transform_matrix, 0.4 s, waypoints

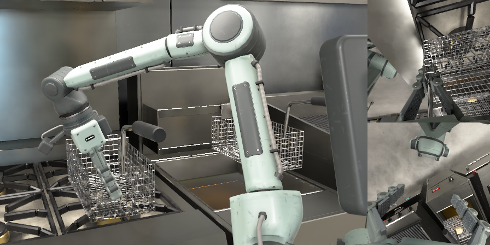R 407 31 274, 0 0 -100, 0 100 0, 116. L 296 581 74, 27 -26 -93, 71 71 0, 3. Camera -416 150 390, 91 35 -21, 36 -93 0
right matrix: -1.000 0.000 0.000 0.407 0.000 1.000 0.002 0.031 0.000 0.002 -1.000 0.274; gripper: 0.116
left matrix: -0.655 0.708 0.266 0.296 0.657 0.706 -0.264 0.581 -0.374 0.002 -0.927 0.074; gripper: 0.003

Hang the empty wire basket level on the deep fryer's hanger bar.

left matrix: -0.642 0.706 0.299 0.295 0.664 0.707 -0.242 0.581 -0.383 0.043 -0.923 0.126; gripper: 0.000
